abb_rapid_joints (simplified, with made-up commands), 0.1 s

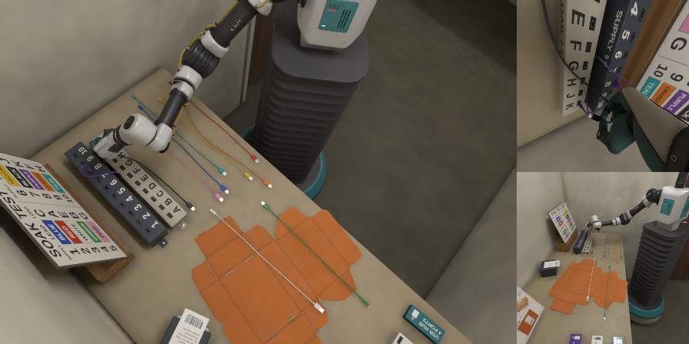R joints 16 38 65 -10 -77 -20, 353 -681 952, -59 -67 -45, 78 -32 -54, 0, tips 16 39 106, 19 52 109, 7 44 66, -10 42 59, -22 41 54. Torso joints 458. Base. Camera 900 -250 2041, -41 7 -91, -7 99 11
MoveAbsJ [16.3,38.1,65.3,-10.2,-76.8,-19.9], v10, fine, tool0;
g_MoveTo 0.0;
Set_thumb [15.9,38.6,106.4];
Set_index [19.0,51.7,108.5];
Set_middle [6.9,44.1,66.2];
Set_ring [-10.2,41.5,59.1];
Set_little [-21.9,40.8,53.6];
Set_torso [458.1];
Set_base [0.0,0.0,0.0];

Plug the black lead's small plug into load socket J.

MoveAbsJ [14.5,40.3,65.2,-8.1,-76.7,-18.5], v100, fine, tool0;
Set_thumb [18.0,42.0,105.2];
Set_index [19.8,47.3,105.5];
Set_middle [6.9,44.1,66.4];
Set_ring [-10.4,41.9,58.6];
Set_little [-21.5,40.9,53.7];
Set_base [-3.2,2.0,1.4];
